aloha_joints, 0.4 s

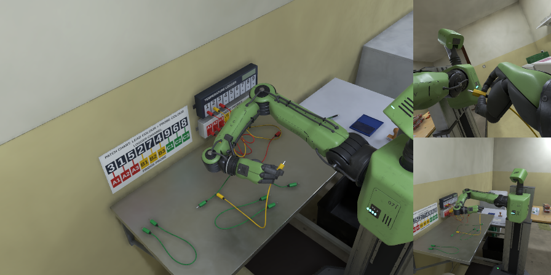R joints -17 99 108 100 127, 237 -273 230, -83 45 -33, 28 85 45, 2, tips 18 35 106, 18 57 108, 7 46 62, -10 44 55. Torso joints 639. Base. Camera 798 263 1030, -38 -66 -65, -83 55 -8
[-0.291, 1.725, 1.893, 1.747, 2.217, 0.02, 0.018, 0.035, 0.106, 0.018, 0.057, 0.108, 0.007, 0.046, 0.062, -0.010, 0.044, 0.055, 0.639, 0.000, 0.000, 0.000]

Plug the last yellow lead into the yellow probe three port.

[-0.297, 1.727, 1.892, 1.747, 2.211, 0.00, 0.020, 0.046, 0.100, 0.021, 0.046, 0.101, 0.007, 0.046, 0.061, -0.010, 0.043, 0.055, 0.645, 0.000, 0.000, 0.000]
